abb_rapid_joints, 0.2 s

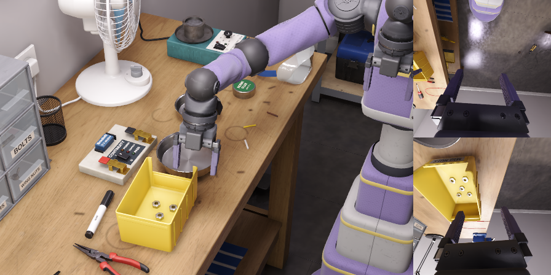R joints 53 49 -25 71 54 -94 -9, 443 -349 144, 27 2 -96, -18 98 -3, 68. L joints 122 15 -84 99 120 -98 88, 277 -20 325, 0 0 -100, 0 100 0, 68. Torso joints 443. Camera 1372 116 1072, -70 -33 -64, -42 91 -1
T_ROB_R: MoveAbsJ [53.5,48.7,-25.1,71.2,54.5,-93.7,-9.2], vmax, fine, tool0;
T_ROB_R: g_MoveTo 68.0;
T_ROB_L: MoveAbsJ [121.6,14.9,-84.4,99.1,119.8,-97.7,87.6], vmax, fine, tool0;
T_ROB_L: g_MoveTo 68.0;
Set_torso [443.3];

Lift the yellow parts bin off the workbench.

T_ROB_R: MoveAbsJ [48.9,48.3,-20.9,71.2,52.1,-92.9,-9.4], vmax, fine, tool0;
